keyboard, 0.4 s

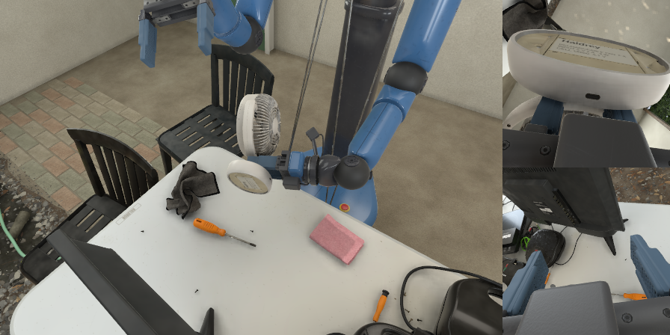R -137 244 475, 1 48 -88, -97 22 11, 94. L -22 561 499, -95 17 27, -25 -93 -26, 43. Camera 754, -4 75 66, 100 6 0

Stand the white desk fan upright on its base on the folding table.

R> d29 f38 w33 i3 q1 j2 L> a6 f13 w13 i25 q7 l2 x1
